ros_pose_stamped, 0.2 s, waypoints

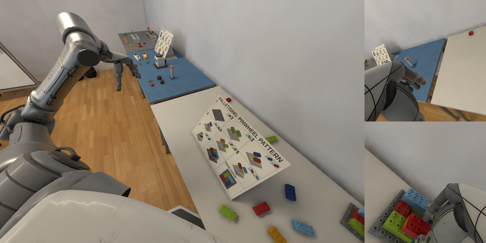R 399 -641 57, 0 -1 -100, 82 -57 0, 13, tips 15 30 134, 18 71 135, 7 48 68, -11 47 60. L 494 458 366, 0 0 -100, -100 0 0, 104, tips 9 10 133, 25 -112 135, 7 -113 135, -11 -113 131. Base. Camera 125 31 666, 61 27 -75, 40 -91 0
right_pose: {position: {x: 0.3986, y: -0.6409, z: 0.0570}, orientation: {x: 0.886, y: 0.464, z: -0.001, w: 0.003}}
right_gripper: {position: 0.0133}
right_thumb: {thumb_x: 0.0152, thumb_y: 0.0302, thumb_z: 0.1339}
right_index: {index_x: 0.0178, index_y: 0.0709, index_z: 0.1353}
right_middle: {middle_x: 0.0069, middle_y: 0.0484, middle_z: 0.0678}
right_ring: {ring_x: -0.0107, ring_y: 0.0468, ring_z: 0.0602}
left_pose: {position: {x: 0.4943, y: 0.4577, z: 0.3664}, orientation: {x: 0.707, y: -0.707, z: -0.001, w: 0.001}}
left_gripper: {position: 0.1037}
left_thumb: {thumb_x: 0.0088, thumb_y: 0.0099, thumb_z: 0.1331}
left_index: {index_x: 0.0249, index_y: -0.1125, index_z: 0.1348}
left_middle: {middle_x: 0.0065, middle_y: -0.1126, middle_z: 0.1353}
left_ring: {ring_x: -0.0113, ring_y: -0.1131, ring_z: 0.1313}
base: {forward: 0.0000, left: 0.0000, turn_left: 0.000}

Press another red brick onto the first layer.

right_pose: {position: {x: 0.3983, y: -0.6420, z: 0.0536}, orientation: {x: 0.888, y: 0.460, z: -0.002, w: 0.005}}
right_gripper: {position: 0.0002}
right_thumb: {thumb_x: 0.0212, thumb_y: 0.0686, thumb_z: 0.1179}
right_index: {index_x: 0.0232, index_y: 0.0346, index_z: 0.1180}
right_middle: {middle_x: 0.0069, middle_y: 0.0482, middle_z: 0.0677}
right_ring: {ring_x: -0.0107, ring_y: 0.0469, ring_z: 0.0602}
